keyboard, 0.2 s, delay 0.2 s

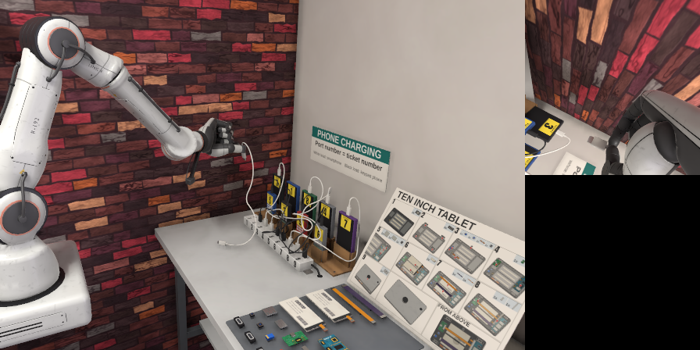R -53 361 1357, 90 18 40, -40 -2 92, 0, tips 24 57 156, 26 75 157, 9 64 89, -14 60 80, -31 59 72. Base. Camera 662, 1 32 95, 100 -3 0

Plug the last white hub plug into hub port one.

> d6 f55 w5 k3 j3
